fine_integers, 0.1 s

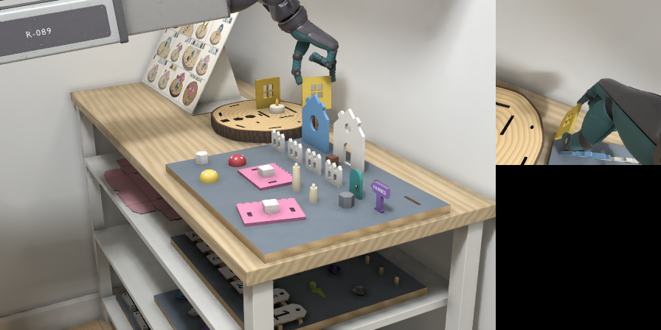R 817 -117 147, 1 6 -100, 95 -31 -1, 35, tips 15 7 123, 15 82 123, 7 33 70, -8 29 64, -17 31 57. Base. Camera 16 -1348 505, 42 83 -36, 89 -46 -3
81703,-11732,14701,-25050,-18248,-626,3501,1541,723,12255,1530,8197,12289,665,3251,6996,-786,2893,6450,-1686,3109,5658,0,0,0

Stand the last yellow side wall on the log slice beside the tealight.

81313,-7072,14509,-23419,-20055,-793,1969,1705,3615,11735,1818,5300,11896,666,3259,6997,-813,2910,6339,-1667,3063,5767,-5,-5,0
